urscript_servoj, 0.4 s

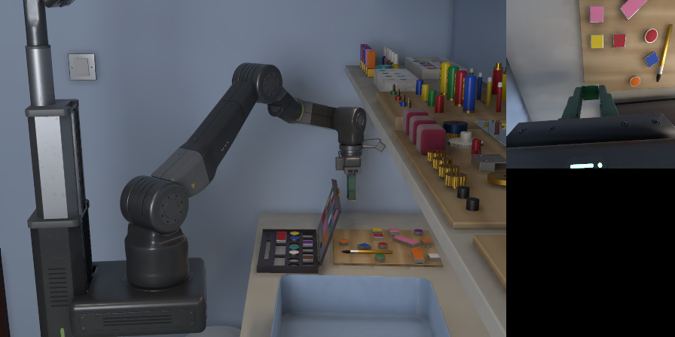R joints -44 63 42 -3 77 52, 608 426 119, 1 -7 -100, -11 -99 7, 27. Torso joints 425. Base. Camera 182 -1568 731, 7 97 -25, 100 -7 -2
servoj([-0.7723, 1.1049, 0.7326, -0.0574, 1.3431, 0.9004])
rq_move(193)
set_torso([0.425])
set_base([0.000, 0.000, 0.0000])

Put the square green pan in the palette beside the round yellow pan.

servoj([-0.8933, 0.9862, 0.9864, -0.0533, 1.2099, 1.0417])
rq_move(255)
set_base([0.000, 0.000, 0.0001])
